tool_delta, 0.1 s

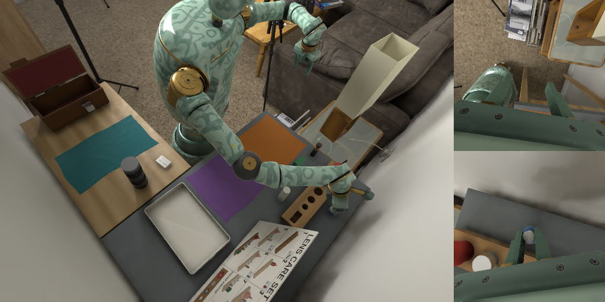R 477 851 306, 42 90 -12, -26 0 -97, 18. L 400 757 941, 8 99 7, 66 -1 -75, 60. Base. Camera 935, 5 85 53, 100 -6 0

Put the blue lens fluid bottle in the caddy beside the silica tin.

R500500500500500500496 L500500500 B500500500
